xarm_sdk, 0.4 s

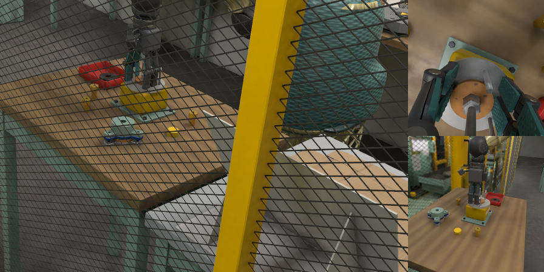R 699 -148 102, 0 0 -100, 2 -100 0, 56. Camera 1785 897 726, -71 -53 -46, -64 76 12
arm.set_servo_cartesian([698.8, -147.8, 101.8, 180.0, -0.2, 1.3])
arm.set_gripper_position(428)

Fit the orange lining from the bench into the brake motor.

arm.set_servo_cartesian([699.3, -147.2, 101.5, 180.0, -0.2, 1.3])
arm.set_gripper_position(542)
